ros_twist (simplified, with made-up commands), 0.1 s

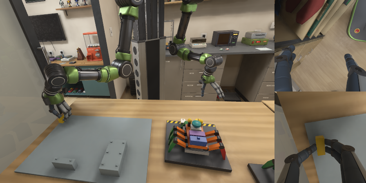R 181 -690 900, 3 4 -100, 62 78 6, 14, tips 0 -15 144, 12 16 146, -12 16 146. L 330 220 799, 42 0 -91, -91 0 -42, 126, tips 0 75 145, 12 -74 147, -12 -74 147. Base. Camera 841 -559 1312, -80 35 -48, 44 89 -8

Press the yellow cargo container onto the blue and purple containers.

right_twist: {linear: {x: 0.009, y: 0.015, z: 0.130}, angular: {x: 0.01, y: 0.00, z: 0.04}}
right_gripper: {position: 0.000}
right_thumb: {thumb_x: 0.000, thumb_y: 0.000, thumb_z: 0.000}
right_index: {index_x: 0.000, index_y: 0.000, index_z: 0.000}
right_middle: {middle_x: 0.000, middle_y: 0.000, middle_z: 0.000}
left_twist: {linear: {x: 0.000, y: 0.000, z: 0.000}, angular: {x: 0.00, y: 0.00, z: 0.00}}
left_gripper: {position: 0.126}
left_thumb: {thumb_x: 0.000, thumb_y: 0.000, thumb_z: 0.000}
left_index: {index_x: 0.000, index_y: 0.000, index_z: 0.000}
left_middle: {middle_x: 0.000, middle_y: 0.000, middle_z: 0.000}
cmd_vel: {linear: {x: 0.000, y: 0.000}, angular: {z: 0.00}}
